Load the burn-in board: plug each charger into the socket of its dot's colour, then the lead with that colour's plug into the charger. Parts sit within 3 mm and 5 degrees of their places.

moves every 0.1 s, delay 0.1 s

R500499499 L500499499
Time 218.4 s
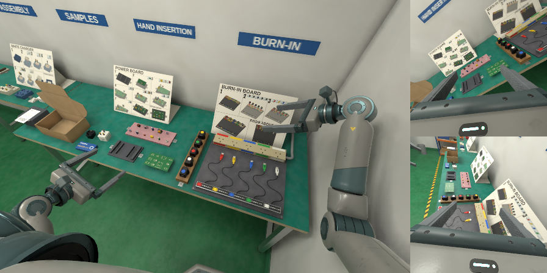C549 R563626382435557550558496581128e590634280 L405653350532542585580537452128e417654220

B501502500
B504508500
B508517500
B513526500
B517535500
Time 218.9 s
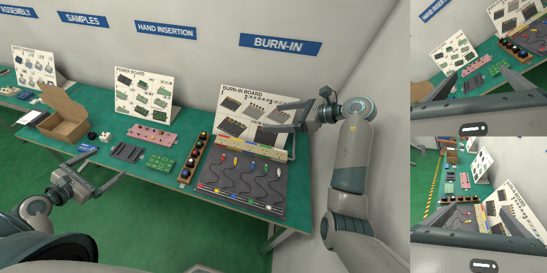C548 R562625383434556550558496581128e590634280 L405652350531542585580537452128e417654220

B521542500
B524549500
B527554500
R500499498 B528559500
B530562500
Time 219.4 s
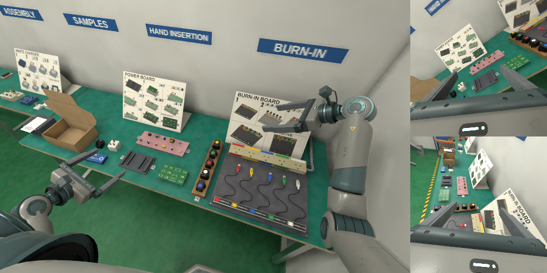C549 R562626383435557550558496581128e592634278 L405653350532542585580537452128e419654218

B531565500
B532566500
B532566500
B532564500
B530562500
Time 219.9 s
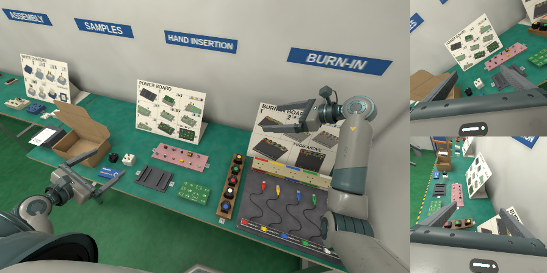C549 R563626382435557550558496581128e593634277 L405653350532542585580537452128e420654217

B528558500
B526553500
B523547500
B520540500
B516532500
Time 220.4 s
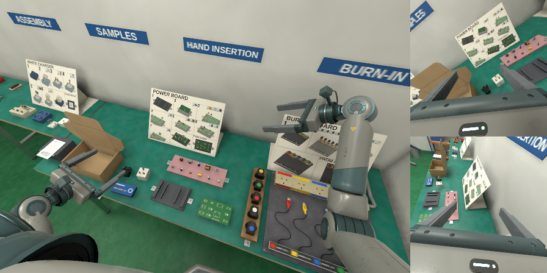C549 R563626382435557550558496581128e593634278 L406653349532542585580537452128e420654217

B512524500
B507515500
hold
hold
hold
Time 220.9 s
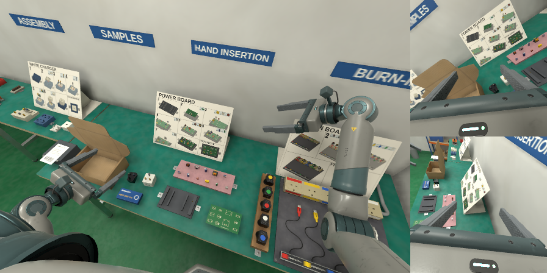C549 R563626382435557550558496581128e591634279 L406653349532542585580537452128e418654219

hold
hold
hold
hold
hold
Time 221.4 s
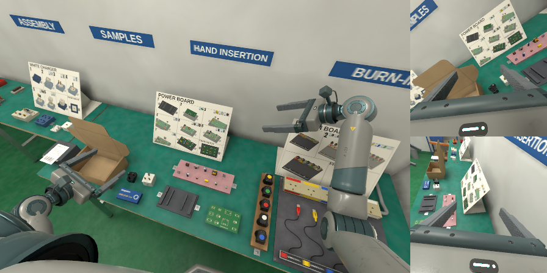C549 R563626382435557550558496581128e590634280 L405653350532542585580537452128e417654219

hold
hold
hold
hold
R505497511506505497500
R511494524513510493496
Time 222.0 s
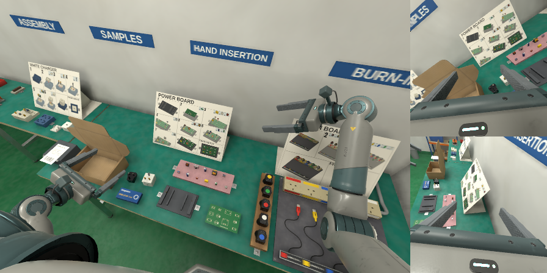C549 R563626382435557550558496581128e590634280 L405653350532542585580537452128e417654220

R519489541522517488500e487510493
R524482551530522484497e479514491
R527474554535524482500e472517490
R526465550538524481497e468519488
R522454539541522481500e467518486
